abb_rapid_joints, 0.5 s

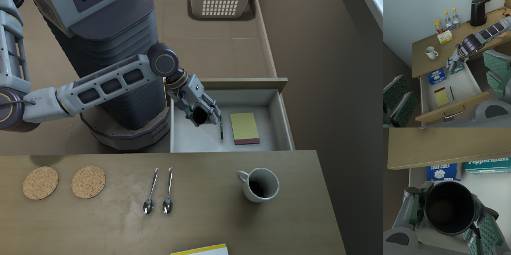R joints 63 36 -69 108 -139 75 130, 639 -49 258, 59 17 -79, -69 -40 -60, 56. L joints 52 63 -1 133 -77 82 11, 426 196 631, 54 -66 -52, -78 -63 -2, 112. Torso joints 200. Camera 854 -367 908, -30 35 -89, 73 69 3
T_ROB_R: MoveAbsJ [62.9,36.2,-69.2,108.4,-138.7,75.5,130.3], vmax, fine, tool0;
T_ROB_R: g_MoveTo 56.2;
T_ROB_L: MoveAbsJ [52.2,63.3,-1.1,132.6,-76.9,82.4,11.2], vmax, fine, tool0;
T_ROB_L: g_MoveTo 112.0;
Set_torso [200.1];

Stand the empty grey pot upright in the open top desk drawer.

T_ROB_R: MoveAbsJ [65.1,29.5,-79.2,105.4,-143.0,89.0,125.7], vmax, fine, tool0;
T_ROB_R: g_MoveTo 51.9;
